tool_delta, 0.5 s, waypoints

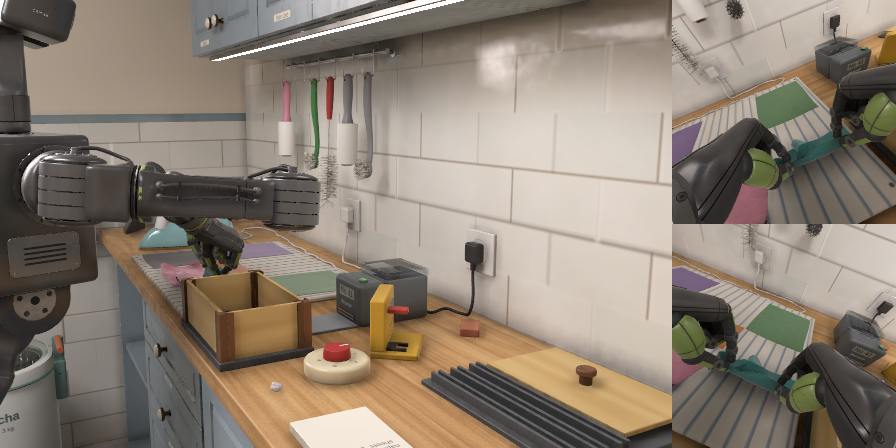R -242 326 1325, -15 94 31, 90 0 43, 0, tips 16 41 123, 16 56 124, 7 45 63, -10 43 56, -22 42 51. L -285 326 1414, 14 94 -30, -90 0 -43, 0, tips 16 -40 124, 17 -55 125, 6 -45 63, -10 -43 56, -22 -42 51. Base. Camera 406, 0 17 99, 100 1 0

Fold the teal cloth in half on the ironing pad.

R491470525499500500500t500504499i500495498m500500500r500500500l500500500 L492530525500500500500t500495498i501505498m500500500r500500500l501500500 B500500500
